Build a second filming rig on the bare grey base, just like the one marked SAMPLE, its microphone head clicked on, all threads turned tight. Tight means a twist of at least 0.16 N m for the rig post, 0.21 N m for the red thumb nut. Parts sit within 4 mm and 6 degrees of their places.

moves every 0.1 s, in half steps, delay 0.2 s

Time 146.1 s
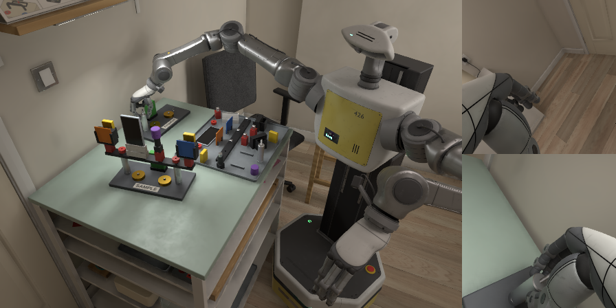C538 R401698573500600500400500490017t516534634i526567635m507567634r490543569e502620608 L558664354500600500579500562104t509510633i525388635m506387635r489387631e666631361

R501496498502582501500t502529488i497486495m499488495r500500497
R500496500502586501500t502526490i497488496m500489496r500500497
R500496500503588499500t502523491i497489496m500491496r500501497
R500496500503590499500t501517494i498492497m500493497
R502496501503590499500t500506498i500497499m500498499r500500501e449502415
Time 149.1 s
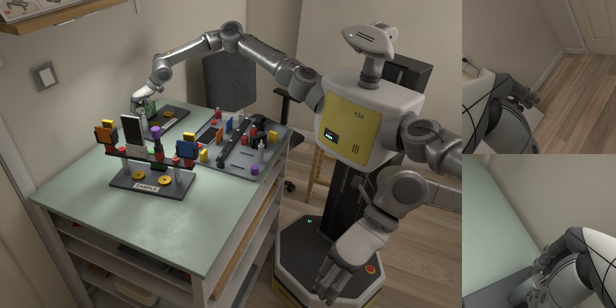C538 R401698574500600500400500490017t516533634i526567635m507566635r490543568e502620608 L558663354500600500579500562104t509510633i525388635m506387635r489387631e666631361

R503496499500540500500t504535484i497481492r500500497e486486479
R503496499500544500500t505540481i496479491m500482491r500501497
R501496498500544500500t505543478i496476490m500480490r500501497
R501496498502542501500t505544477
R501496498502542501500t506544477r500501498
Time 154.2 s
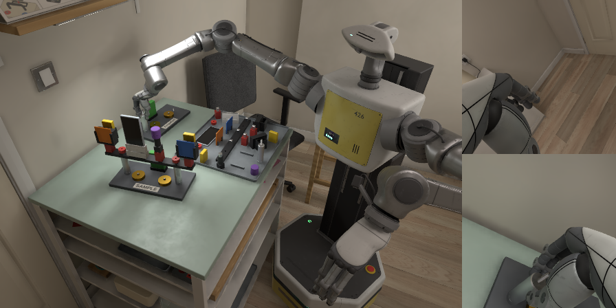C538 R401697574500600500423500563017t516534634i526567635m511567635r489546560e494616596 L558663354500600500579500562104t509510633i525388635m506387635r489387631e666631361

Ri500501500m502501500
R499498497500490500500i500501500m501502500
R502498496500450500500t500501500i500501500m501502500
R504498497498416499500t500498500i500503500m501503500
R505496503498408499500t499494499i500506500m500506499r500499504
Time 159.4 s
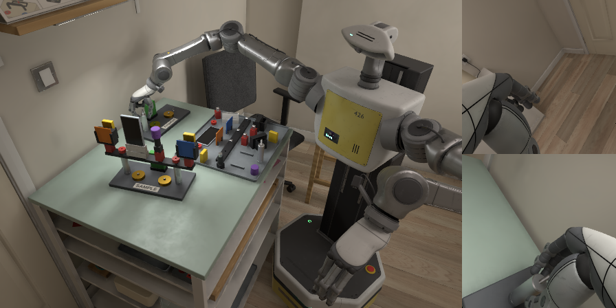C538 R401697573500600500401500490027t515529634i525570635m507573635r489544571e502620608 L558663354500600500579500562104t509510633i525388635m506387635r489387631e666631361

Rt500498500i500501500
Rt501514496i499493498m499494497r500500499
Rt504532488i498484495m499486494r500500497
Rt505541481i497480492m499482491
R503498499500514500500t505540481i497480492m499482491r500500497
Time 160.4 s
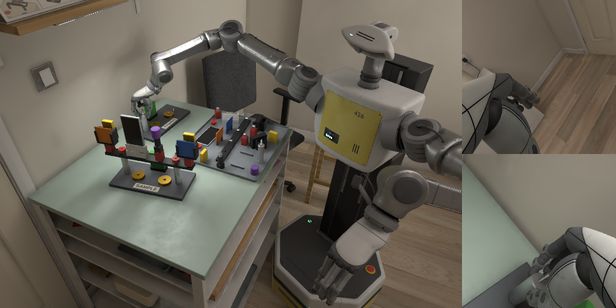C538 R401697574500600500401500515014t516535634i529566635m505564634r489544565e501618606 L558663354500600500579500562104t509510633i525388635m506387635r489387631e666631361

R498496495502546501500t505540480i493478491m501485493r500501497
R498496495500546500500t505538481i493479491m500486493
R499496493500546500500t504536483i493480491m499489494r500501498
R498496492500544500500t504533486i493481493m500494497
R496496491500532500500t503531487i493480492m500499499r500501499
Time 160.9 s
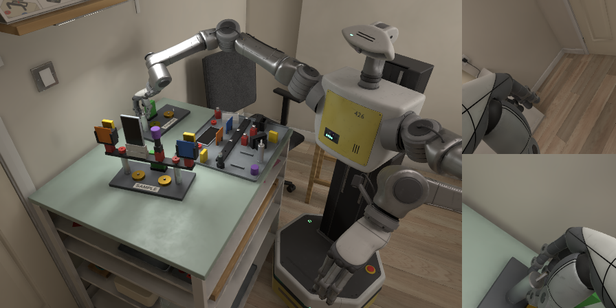C538 R402697575500600500416500555011t516535634i528568636m506556631r489546561e496616600 L558663354500600500579500562104t509510633i525388635m506387635r489387631e666631361

R494496490500516500500t503530488i496484494m500498499
Rt503530488
Rt503530487
Rt503527489i497485495
Rt501513496i499493498m500499500
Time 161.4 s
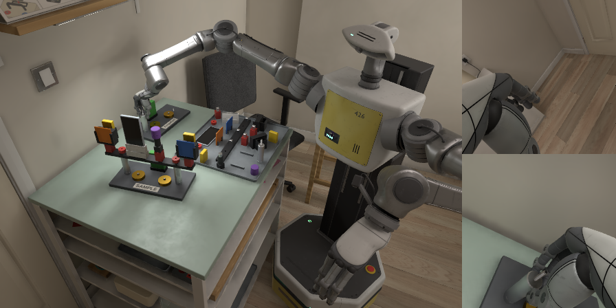C538 R402697575500600501422500563011t516535634i526568636m506555630r489546560e494616597 L558663354500600500579500562104t509510633i525388635m506387635r489387631e666631361

R493496487499502502500t500499500i500501500m500501500
hold
R495496488497500501500i500501500m500502500
R497496489497468501500t500501500i500501500m500503501
R497496489498426499500t500500499i500502500m501504501
R497496489500408500500t499496500i500505500m501512503r500499502
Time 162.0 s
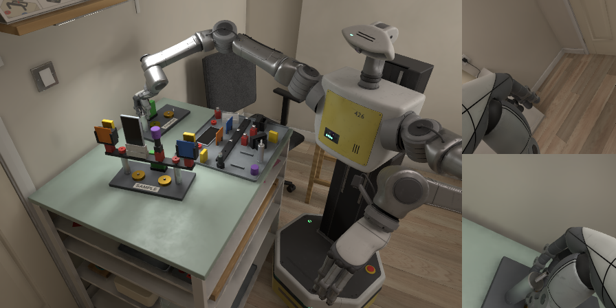C538 R402698575500600500418500557015t515531634i526570636m506554629r489546560e495616598 L558663354500600500579500562104t509510633i525388635m506387635r489387631e666631361

R498496487497410501500t499495500i499506500m501520506r500499505
R498494487496422503500t500502500i499499499m501513508r500497511
R495492488498452504500t501506501i499498500m501507507r500498509
R500494496499482502500i500499500m500503502
Rt501509498i500497499m500497498
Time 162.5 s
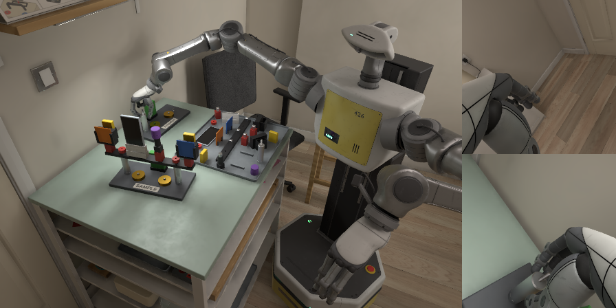C538 R400698573501600501400501492024t515530634i525573635m507568636r489543570e501620607 L558663354500600500579500562104t509510633i525388635m506387635r489387631e666631361

Rt503527490i499488496m499488494r500501498
R502498501499500502500t505540481i498481494m499479490r500500497
R500496500499502502500t505543477i497482493m499476487r500500497
R502496501500518500500t506543478i497482494m499476488r500500497
R501496503500534500500t505543477r500500497
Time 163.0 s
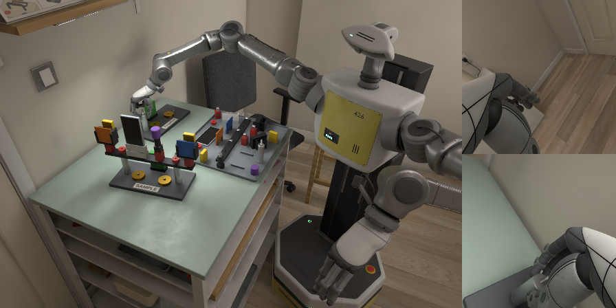C538 R401698573500600500400500490016t516535634i525567634m504566635r489544568e502620608 L558663354500600500579500562104t509510633i525388635m506387635r489387631e666631361

R499496502500542500500t505542477i497481492m505482491r500500497e485488478
R499496502502544501500t505542477r500500497
R498496499502544501500t504542477i496480492r500501497
R498496499502546501500t504542478i496479492m505486493r500501497
R498496499500546500500t504542477m505489493
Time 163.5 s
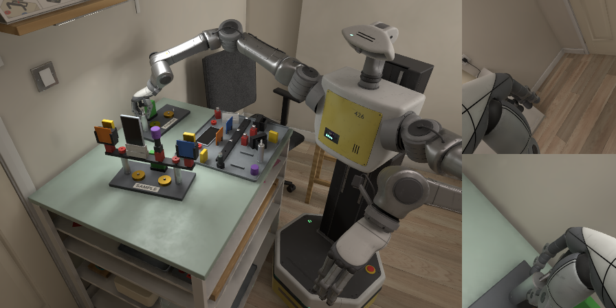C538 R401698574500600500403500524011t516536633i527568634m501558632r489544564e500617604 L558663354500600500579500562104t509510633i525388635m506387635r489387631e666631361

R497496496500546500500t504542478i495477491m503489495r500501498
R495496493500546500500t503540479i495478491m500490495
R496496491500542500500t503538481m499491496r500501499e471494457
R495496493499528502500t504537482i497483494m500490494r500501499e480492466
Rt504535483i498483494m500493495e488496480
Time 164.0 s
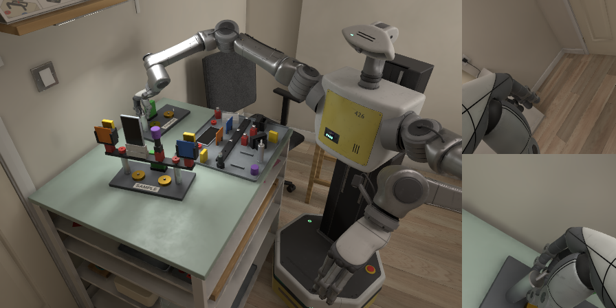C538 R402698575500600500419500559011t516536634i525569635m506556632r489546561e495616598 L558663354500600500579500562104t509510633i525388635m506387635r489387631e666631361

Rt504534484i498484494
Rt504533485i498485495m499495497
Rt503525490i498489496m500496498
R491496491502502501500t501509498i499496499m500499500
Rt500499500i499500500m501500500
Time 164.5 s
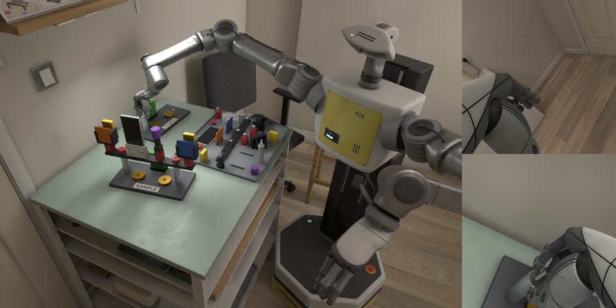C538 R402698575500600500422500563011t516535634i527569635m506555631r489546560e494616596 L558663354500600500579500562104t509510633i525388635m506387635r489387631e666631361

R494496490499502502500i500501500m500501500
R494496490499492502500t500501499i500501500m500502500
R495494488499456502500t500501499i500502500m500503500
R497494489497418501500t500499499i500503500m501506501
R497494489497408501500t499494499i500507500m501516503r500499503
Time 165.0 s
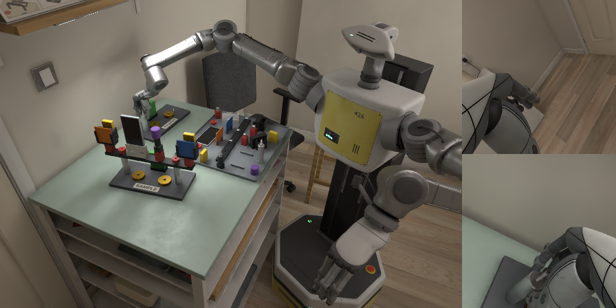C538 R402698575501600501415500553015t516532634i526571635m506554630r489546560e496616598 L558663354500600500579500562104t509510633i525388635m506387635r489387631e666631361

R497492489499412502500t499494501i500507501m502522506r500499506
R495490488498430504500t500503501i499498501m501511508r500497511
R497492489498462504500t501509501i499491500m501504505
R502496501499488502500t501507501i500487500m500502501r500499505
Rt501506499i500497499m500498499
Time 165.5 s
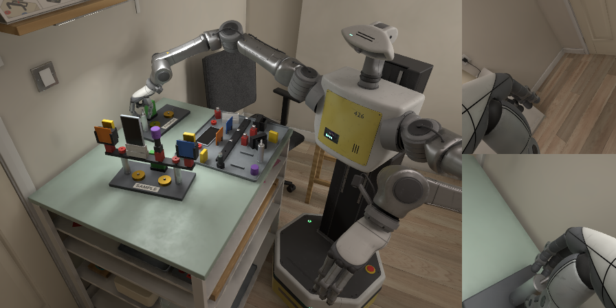C538 R400698572500600501400500491025t515530635i526573636m507568636r489543570e501619607 L558664353500600500579500562104t509510633i525388635m506387635r489387631e666631361

Rt502524492i499493497m499488495r500501498
Rt505539482i497486493m498479491r500500497
R502498501500506500500t506544477i497481492m498477489r500500497
R501498503500522500500t505543477r500500497
R501496503500538500500t505543477i497480492m501477489r500500497
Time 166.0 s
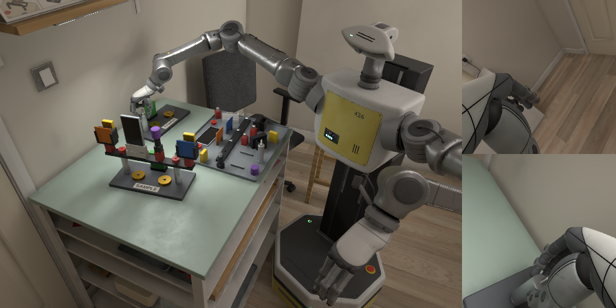C538 R401697573500600500400500491016t516535634i525567634m504567635r489543569e502619608 L558663354500600500579500562104t509510633i525388635m506387635r489387631e666631361

R499496502500544500500t505543477m504481490r500500497
R498496499500544500500t505542477m502479489r500500497
R500496496500544500500t505542478m497479489r500501497
R500496496500544500500t504540480i495481493m496480490r500501497
R501496498500544500500t504539481i495483493m498481490r500501497
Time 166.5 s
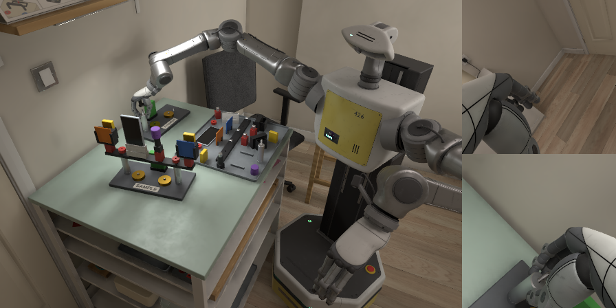C538 R401697574500600500404500528016t516534634i528567634m507566635r489544564e499618604 L558663354500600500579500562104t509510633i525388635m506387635r489387631e666631361

R499496497500544500500t504538481i494481492m503491495r500501498
R497496494500544500500t503536483m502495498
R497496494502540501500t503536484m501495498r499502499
Rt503535484m500496499
R495496493499508502500t503535484i496480492m500497498
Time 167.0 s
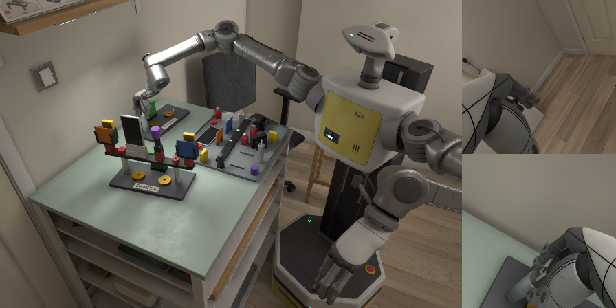C538 R402697575500600500420500561012t516535634i527569635m506558632r489546561e495617598 L558663354500600500579500562104t509510633i525388635m506387635r489387631e666631361

R495496493499504502500t503534485m500497499
Rt502533486i496481493
Rt502533485
Rt501521493i497488496m500498499
Rt500504499i499498499m500500499
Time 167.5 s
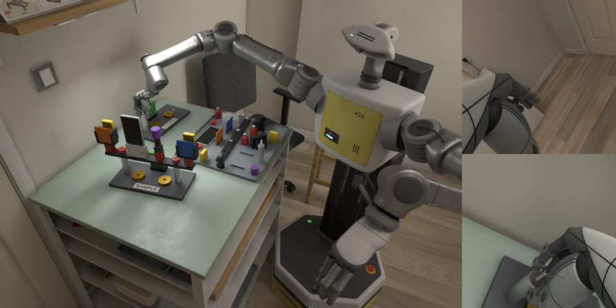C538 R402697575500600500422500563012t516535634i527568635m506558633r488547560e494617597 L558663354500600500579500562104t509510633i525388635m506387635r489387631e666631361

Rt500499500i500501500m500501500
hold
Rt500501499i500501500m500502500
Rt500501500i500501500
Rt500498499i500504500m501506501
Rt499493499i500508500m501515502r500498504
Rt499491499i499509500m502522503r500499505
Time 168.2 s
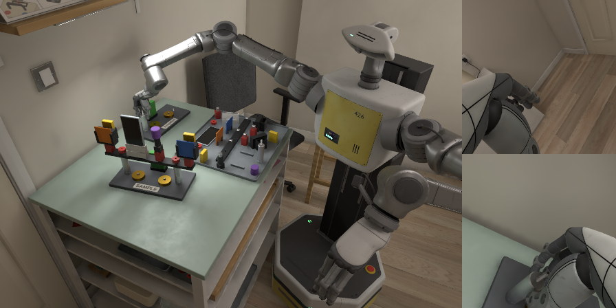C538 R402698574500600500423500564017t515531634i527570635m506559631r488547560e494617597 L558663354500600500579500562104t509510633i525388635m506387635r489387631e666631361

Rt499494500i499505500m501519502r501499506
Rt500499501m500507502r501499506
Ri499499500m499498501
Ri499498500m500495500r500498504
hold
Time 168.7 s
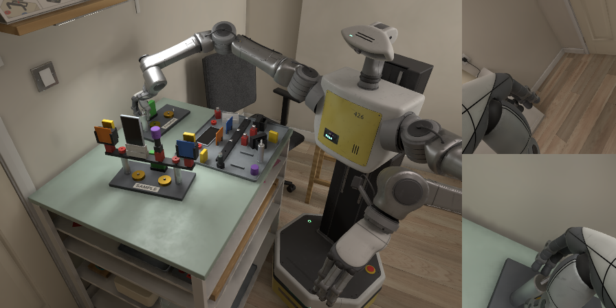C538 R401697573500600500423500563040t514524634i526579635m507581635r489545568e494617596 L558664353500600500579500562104t509510633i525388635m506387635r489387631e666631361

hold
Rm500499500
hold
hold
hold
R503478499
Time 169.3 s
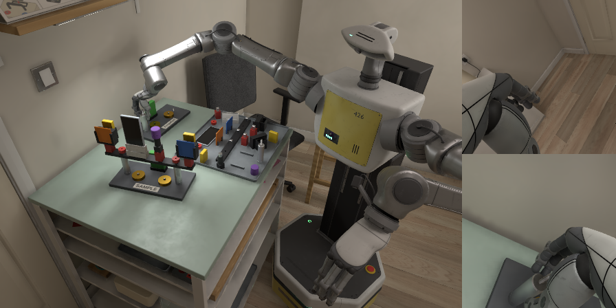C538 R401697573500600500423500564036t514525634i525577635m507576635r489543571e494617596 L558663354500600500579500562104t509510633i525388635m506387635r489387631e666631361

R505454498e504484500
R513430493
R524418486t500499500i500501501m500502501
R537430475
R549452465500502500500m500501500
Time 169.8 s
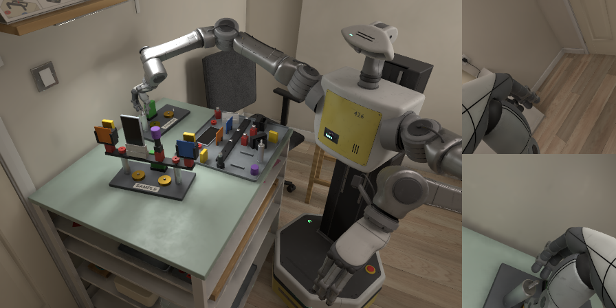C538 R403685572499600500423500564037t514525634i525578635m507577635r489543571e497613599 L558663354500600500579500562104t509510633i525388635m506387635r489387631e666631361

R557492458t500499500
R561528456501502498500
R553556461499502497500
R544568469499502497500
R531560481
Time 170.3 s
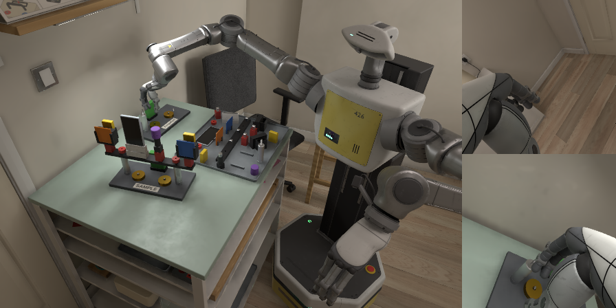C538 R416685562499600500424499565039t514523634i525578636m507578635r489543571e500612602 L558663354500600500579500562104t509510633i525388635m506387635r489387631e666631361

R520540488500502500500
R510520494
hold
hold
hold
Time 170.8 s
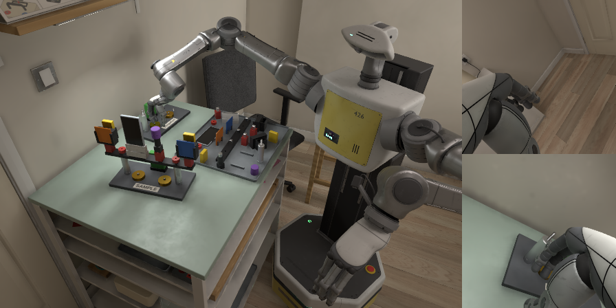C538 R421695558500600500425500566039t514523634i525578636m507578635r489543571e498614600 L558663354500600500579500562104t509510633i525388635m506387635r489387631e666631361

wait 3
R503496504
hold
R502498501
hold
B499500499
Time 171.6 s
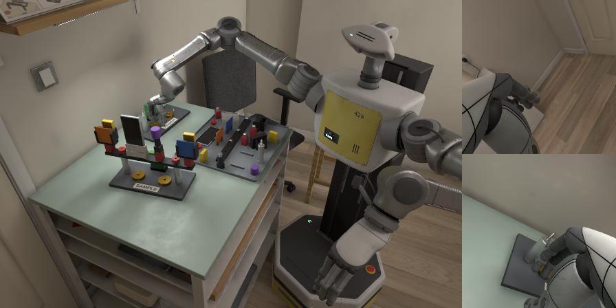C538 R421695559500600500425500566039t514523634i525578636m507578635r489543571e498614601 L558663354500600500579500562104t509510633i525388635m506387635r489387631e666631361

B491496493
B478489481
B465482470
B457479464
B458480465
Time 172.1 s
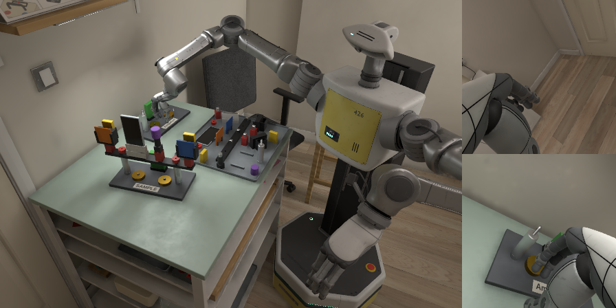C538 R429695582500600501429499571039t514523634i525578636m507578635r489543571e507614615 L553664368500600500582500557104t509510633i525388635m506387635r489387631e663631368

B467484472
B482491484
hold
hold
hold
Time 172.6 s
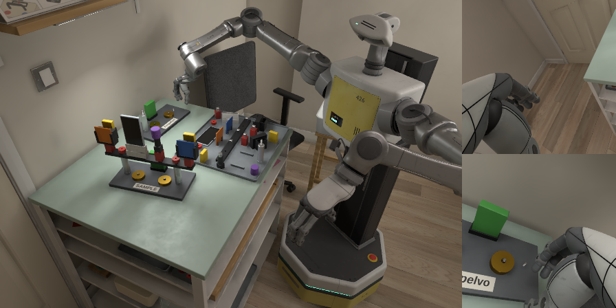C538 R441695608500600500434500575039t514523634i525578636m507578635r489543571e522614638 L550663386500600500586500551104t509510633i525388635m506387635r489387631e657631379

hold
hold
hold
hold
hold
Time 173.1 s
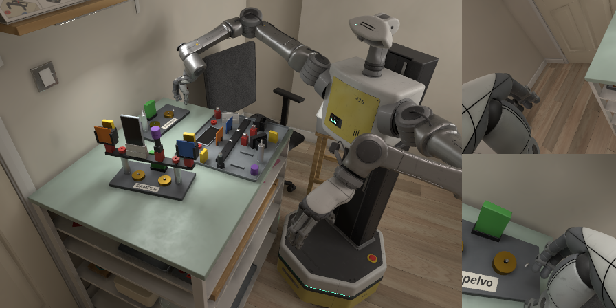C538 R440695607500600500434500575039t514523634i525578636m507578635r489543571e522614638 L550663386500600500586500551104t509510633i525388635m506387635r489387631e658631379

hold
R505496498
R518494487
R535490469500502500500
R555486450
